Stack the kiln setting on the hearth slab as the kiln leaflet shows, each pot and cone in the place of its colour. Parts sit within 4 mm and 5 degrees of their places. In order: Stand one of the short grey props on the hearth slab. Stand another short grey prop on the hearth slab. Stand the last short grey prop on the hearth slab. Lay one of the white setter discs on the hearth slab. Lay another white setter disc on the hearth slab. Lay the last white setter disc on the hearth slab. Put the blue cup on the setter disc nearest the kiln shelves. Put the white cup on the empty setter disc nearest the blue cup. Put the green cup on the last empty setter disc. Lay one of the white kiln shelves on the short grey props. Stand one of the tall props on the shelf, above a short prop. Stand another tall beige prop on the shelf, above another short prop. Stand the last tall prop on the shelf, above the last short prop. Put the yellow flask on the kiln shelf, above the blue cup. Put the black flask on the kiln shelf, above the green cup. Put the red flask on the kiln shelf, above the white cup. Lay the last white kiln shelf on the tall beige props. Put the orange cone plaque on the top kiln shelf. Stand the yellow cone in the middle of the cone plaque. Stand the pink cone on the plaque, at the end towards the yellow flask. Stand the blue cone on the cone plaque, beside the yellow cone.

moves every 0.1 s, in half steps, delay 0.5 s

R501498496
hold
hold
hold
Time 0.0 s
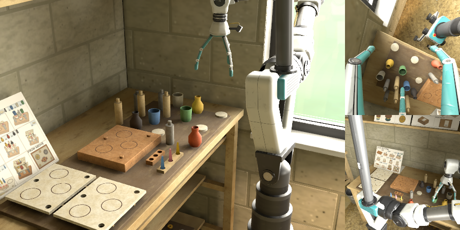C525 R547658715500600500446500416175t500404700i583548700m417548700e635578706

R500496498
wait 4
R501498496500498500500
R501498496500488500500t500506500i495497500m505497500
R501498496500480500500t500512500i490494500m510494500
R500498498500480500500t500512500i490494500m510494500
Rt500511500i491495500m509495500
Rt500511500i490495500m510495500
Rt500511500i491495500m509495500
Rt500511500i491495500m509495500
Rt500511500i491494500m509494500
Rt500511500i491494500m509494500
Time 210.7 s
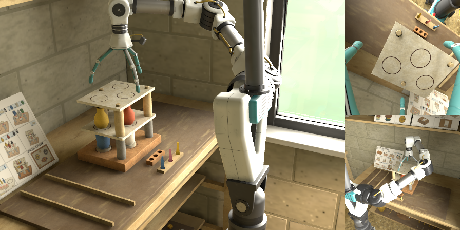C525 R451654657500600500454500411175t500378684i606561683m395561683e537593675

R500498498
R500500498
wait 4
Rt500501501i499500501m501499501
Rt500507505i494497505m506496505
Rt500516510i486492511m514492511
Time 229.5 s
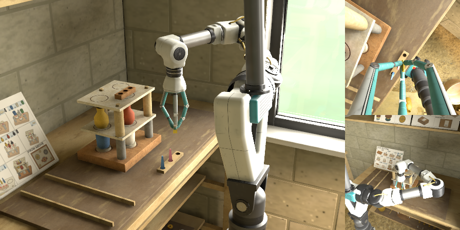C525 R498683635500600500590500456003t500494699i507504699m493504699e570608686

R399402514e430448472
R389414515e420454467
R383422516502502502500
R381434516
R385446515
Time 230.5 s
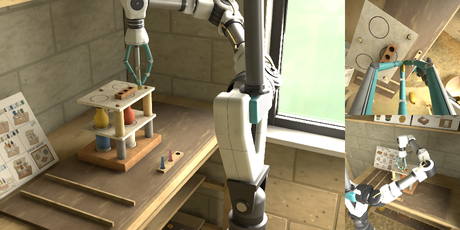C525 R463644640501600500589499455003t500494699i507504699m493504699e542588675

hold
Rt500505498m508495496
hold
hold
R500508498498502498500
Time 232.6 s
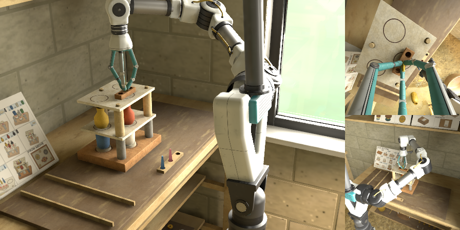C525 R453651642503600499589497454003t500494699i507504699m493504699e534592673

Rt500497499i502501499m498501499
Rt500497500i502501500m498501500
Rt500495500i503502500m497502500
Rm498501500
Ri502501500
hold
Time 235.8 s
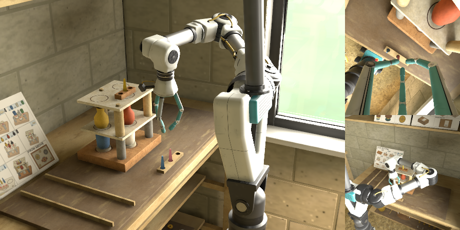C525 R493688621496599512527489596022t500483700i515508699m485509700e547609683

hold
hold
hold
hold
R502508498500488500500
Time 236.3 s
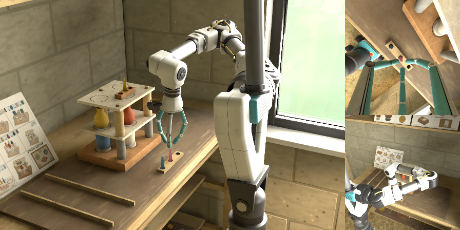C525 R495698620494599512510489599022t500483700i515508699m485509700e547613684

R502518498500476500500
R504534500500474500500
R502544500502480500500
R502556498
R502562498
R502556498500498500500
R502544498t500504500i498499500m503498500e502520502
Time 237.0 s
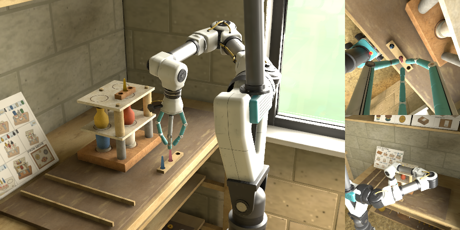C525 R495700620493599511501489599022t500483700i515508699m485509700e548615685

R502528496t500506500i496498500m505497500
Rt500506500i496498500m505497500
R500504496t500506500i496498500m505497500
Rt500506500i496498500m505497500
Rt500506500i496497500m505497500
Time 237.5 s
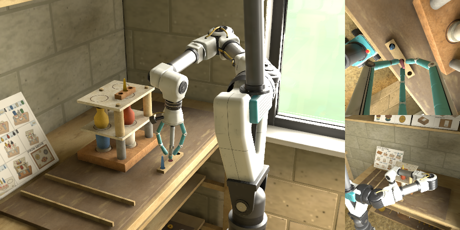C525 R495712620493599511497489599021t500483700i515508699m486508700e546620685

Rt500506500i496497500m505497500
Rt500504498i496497498m506497497
Rt500507496i491495495m510494494
Ri490495495
Ri491495496m509494496
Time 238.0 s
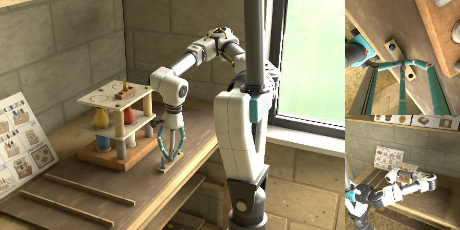C525 R495713620493599511497489599005t500493700i509505700m493504700e545621685

hold
hold
R502478498
R502454498
R500420498
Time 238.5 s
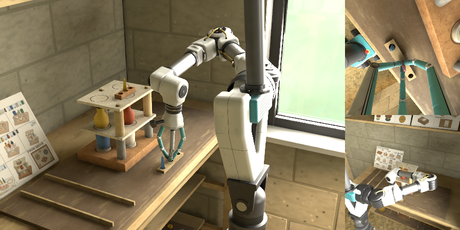C525 R495714620493599511497489599003t500494699i508505699m494504699e545621685

R498394496
R494376499
R490366499e528440497
R484362502e526438495
R478360505e519442492
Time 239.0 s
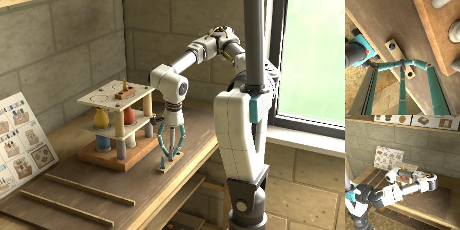C525 R495708620493599511497489599003t500494699i508505699m494504699e547618685

R469362508e511446489
R461364509e500450486
R447370514e492454485
R436378518e482454480
R418390524
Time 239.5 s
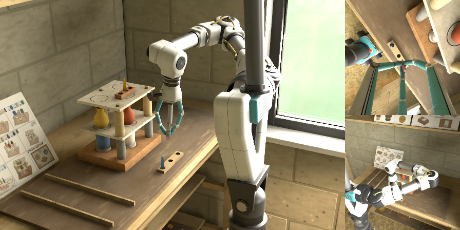C525 R493683621493599511497489599003t500494699i508505699m494504699e550607684

R405404527
R391420533
R385434534
R383446536i491496497e442480471
R387456533
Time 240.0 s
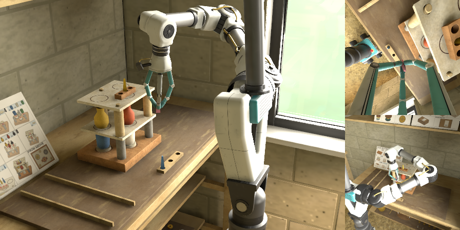C525 R482658624493599511497489599003t500494699i508505699m494504699e547597680

R405472529
R428486521
R457498513
hold
hold
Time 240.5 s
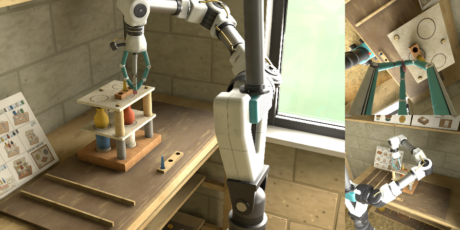C525 R460645632494599510497489599003t500494699i508505699m494504699e535592673

hold
hold
R502496496500500502500
hold
R502496496
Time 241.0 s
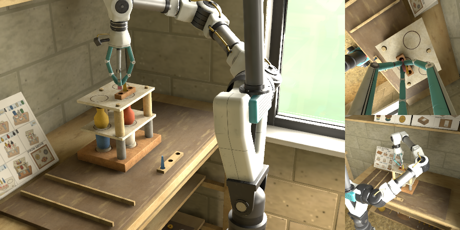C525 R450644635494599511497489599003t500494699i508505699m494504699e530591671

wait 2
R502508496500500498500
R502518496498500496500
R501524494
R500524496498500496500
R502522496
R502520496
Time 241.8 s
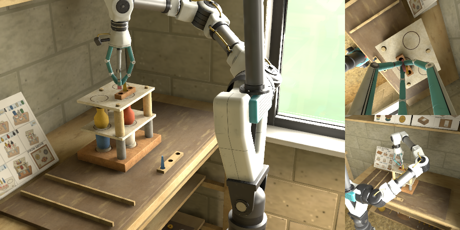C525 R450644635493599511497489599003t500494699i508505699m494504699e530591671

R502520496
R502518498
R502512498
hold
hold
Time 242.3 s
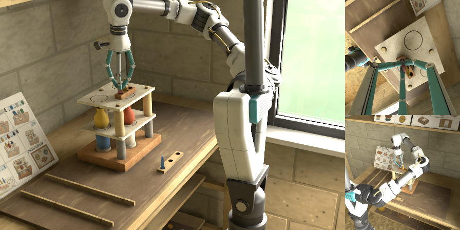C525 R450648634495599510496490599003t500494699i508505699m494504699e529594672

hold
R500498496
hold
Rt500503499i495498498m505497498
Rt500499500i500500501m500500501
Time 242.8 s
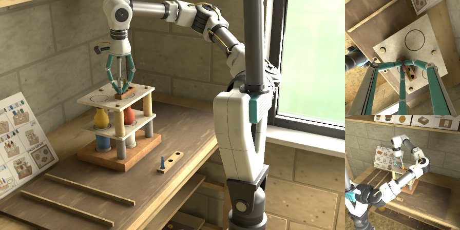C525 R450652634495599509496490599003t500494699i508505699m494504699e529595672

Ri501500500m499500500
Rt500498500i501501500m499501500
Rt500498500i502501499m498501499
Rt500497500i502502500m498501500
Rt500495500i503502500m496502500
Ri502501500
Rt500497500i501500500
hold
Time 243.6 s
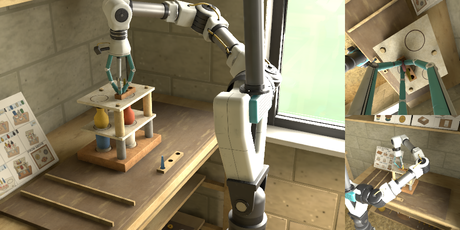C525 R450652634495599509496490599007t500491699i510506699m492505700e529595672

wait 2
R502478496t500497500i502501500m497502500
R504456496
R509424491i502501500e509468489
R522408483498500502500m499500500e515464490
R546432464e528472501
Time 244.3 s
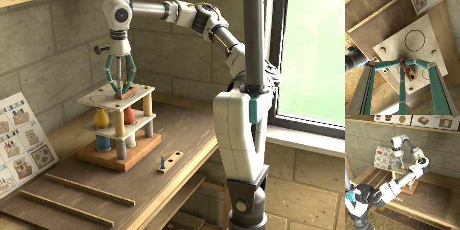C525 R450652634495599509496490599016t500486699i513508699m488507700e529595672

R572474447496500502500e540492515
R587526437496500502500e547510527
R589562435494500503500
R585584438494500503500
R582596440494500503500
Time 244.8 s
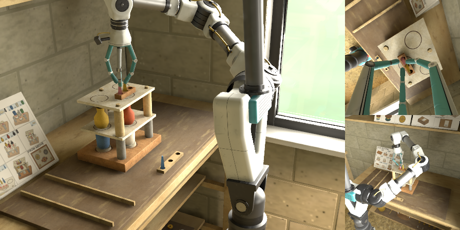C525 R453639632494599509497491600022t500483699i515509699m485509700e531590670

R578602445494500503500
R574606447494500503500
R569610450494500503500e527546527
R563614452494500503500e521548524
R558620459494500503500e519550522
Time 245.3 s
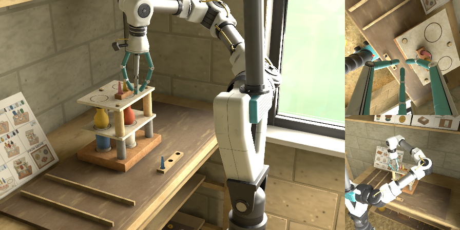C525 R469650621492599506497493600022t500483699i515509699m485509700e539593676

R550622464495500505500e514554520
R541624471495500505500
R531618476495500505500
R520602484
R513578488
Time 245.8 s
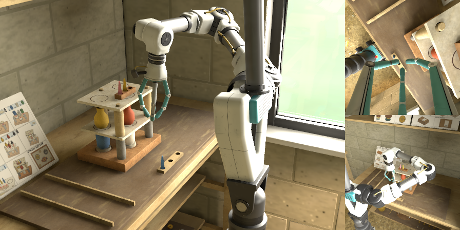C525 R482673611489599503497497600022t500483699i515509699m485509700e542602680

R507548493
hold
hold
hold
hold
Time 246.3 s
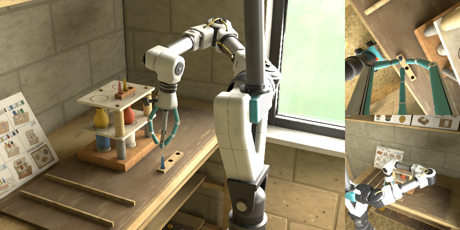C525 R488695607487599500497500600022t500483699i515509699m485509700e542613683

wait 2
R500518498
R500538498e500516502
R500564498500498498500
R500574498
R502568496
R502552496t500502500i498499500m503498500
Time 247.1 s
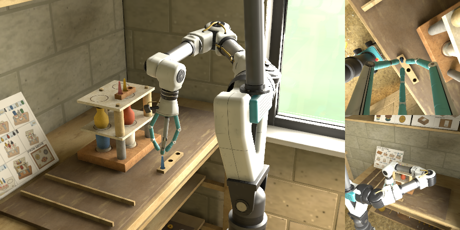C525 R488698607487599500497500600022t500483699i515509699m485509700e542614683

R502532496t500504500i496498500m505497500
Rt500504500m505497500
R500506498t500504500i496498500m505497499
Rt500504500i497497500m505497499
Rt500504500i497497500m505498500
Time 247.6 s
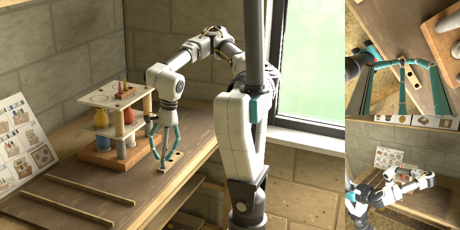C525 R488710607488599499496500600022t500483699i515509699m485509700e539620683

Rt500504500i496498500m504498500
Rt500505500i496498500m500501500
Rt500503499i496498498m504498498
Rt500505498i491494496m510494496
Ri493495496m509494496
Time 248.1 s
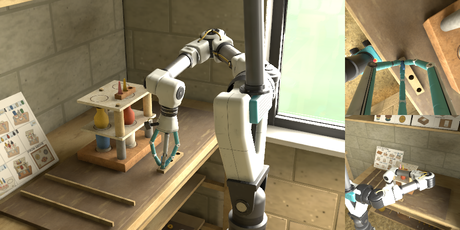C525 R488713607488599499496500600007t500490699i509505699m493504699e539622683

Rt500503499i495497498m506496498
Rt500504498i494497498m505497498
hold
hold
R502478498m506496497
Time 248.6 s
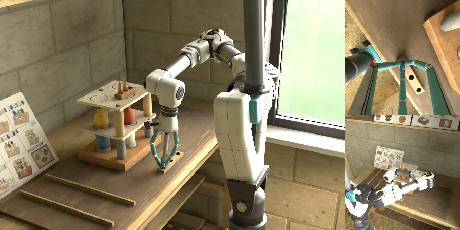C525 R488713607487599499496500600003t500492699i508504699m494503699e539622683

R502454498
R500420500i493496497e525462503
R496394500e529448503
R493376505m507496497
R489366511t500505498
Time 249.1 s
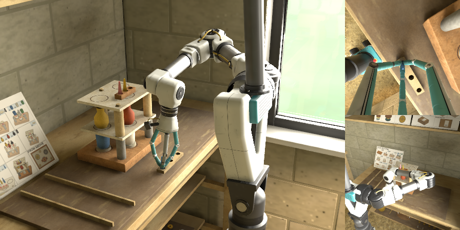C525 R488713607488599499496500600003t500492699i508504699m494503699e539622683

R484362520
R481362526i493496497m508496497e540450499
R474366533500500500500t500506498i492496497e540452499
R468368540
R463374549
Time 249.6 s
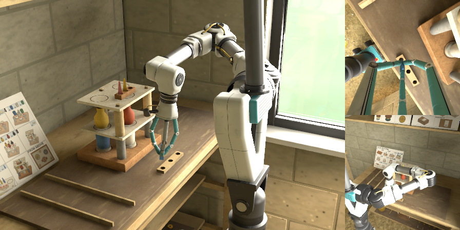C525 R488696608487599500496500600003t500491699i508504699m494503699e543612683

R458378557
R453386564
R448390571
R442396575e503472492
R439402582
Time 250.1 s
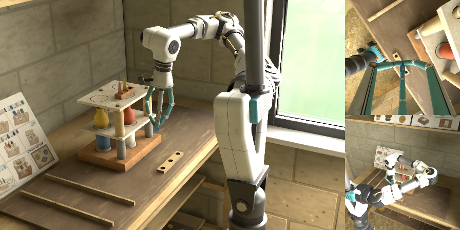C525 R483670615487599499496500600003t500492699i508504699m494503699e549603682

R438412586
R436424590
R436458590
R439492584
R457526559
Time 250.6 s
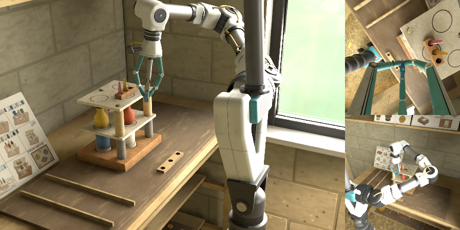C525 R473648628487599499496501600003t500492699i508504699m494503699e550597681

R474542533
R489534511
hold
hold
R502500496
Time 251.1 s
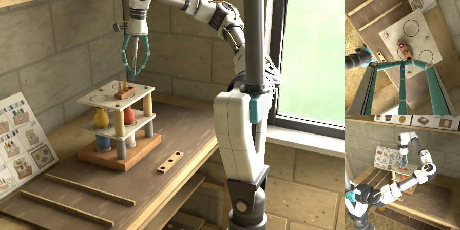C525 R460638646488599499496501600003t500492699i508504699m494503699e546597679

hold
hold
hold
R502506496502502496500
R500516496501502494500
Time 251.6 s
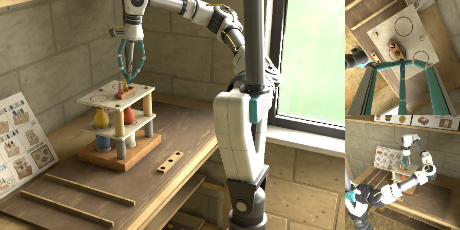C525 R458644649487599499496500600003t500492699i508504699m494503699e546599680

R500522496501502492500
R500524498e498502500
R502520498e500506502
R502518498e507510505
R502518496e505512505
R502518498
R502512498
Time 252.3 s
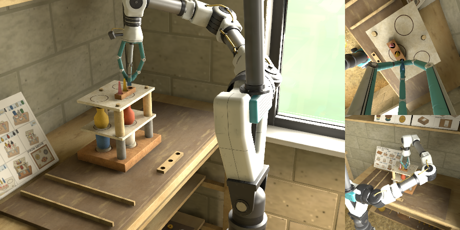C525 R458647649490600500497500600003t500492699i508504699m494503699e544599680

R502506498
hold
hold
hold
Rt500504499i494496498m506497498
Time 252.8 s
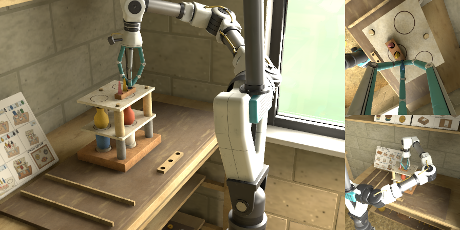C525 R458651649491600500497500600003t500492699i508504699m494503699e545600680

Rt500501499i498499499m502499499
Rt500499500i501500500m499500500
Rt500499500i501501500m499501500
Rt500498500i501501500m498501500
Rt500498500i502501500m498501500
Rt500497500i503502500m498501500
Rm496502500
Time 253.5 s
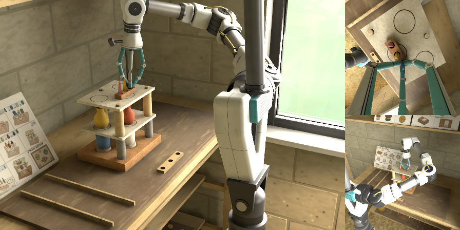C525 R458651649491600500497500600006t500490699i509505699m493504699e545601680

hold
Rt500499500m497502500
hold
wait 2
R502478496
R502458498t500496500i503502500m497502500
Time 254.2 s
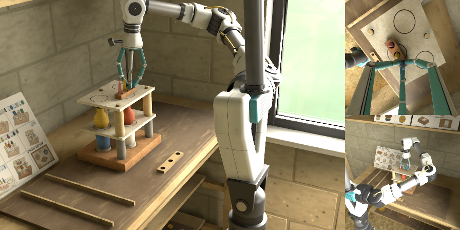C525 R458652649491600500497500600015t500486699i512507699m488507699e545601680

R509434507500498498500t500490500i508505500m492505500
R520422520t500486500i512507500m488507500
R539422544501500494500t500484500i515508500m486508500
R556428566501500492500t500483500i515509500m485509500e542474501
R566436579501500490500i511507500m489506500e556466499
R566444579501500490500e560458495
R558454566501500490500e551458492
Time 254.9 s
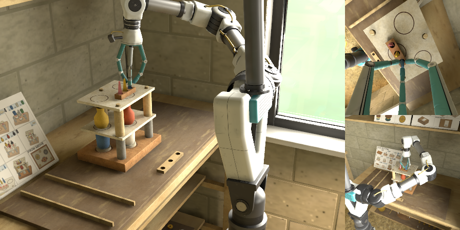C525 R458645650492600500497500600029t500479699i517510699m482510699e545598680

R544464549e539466491
R528476529i501500500e524480495
Re512492499
R506494503500500498500
hold
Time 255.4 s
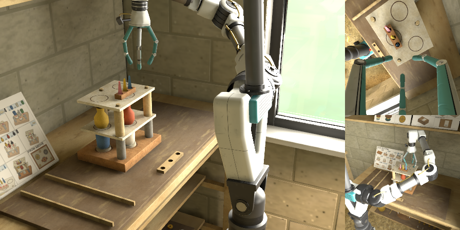C525 R469632664497600500497500600068t500460699i535521699m465520699e554591679

hold
hold
hold
hold
hold
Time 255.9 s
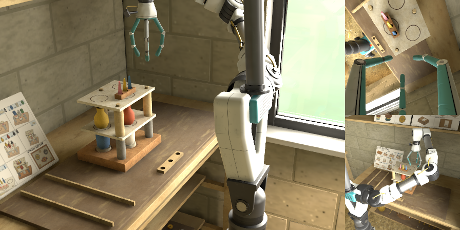C525 R474629669500600500497500600069t500459699i536521699m465520699e557588678

hold
hold
hold
hold
hold
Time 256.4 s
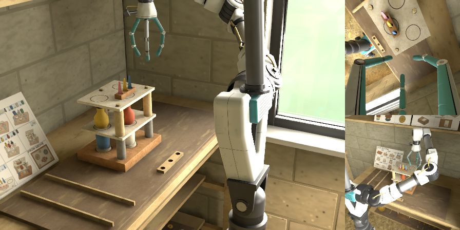C525 R474629669500600500497500600069t500459699i536521699m465520699e557588678

hold
hold
hold
hold
hold
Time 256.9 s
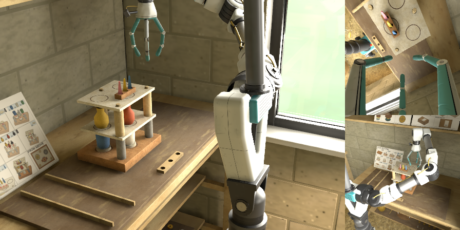C525 R474629669500600500497500600069t500459699i536521699m465520699e557588678

done
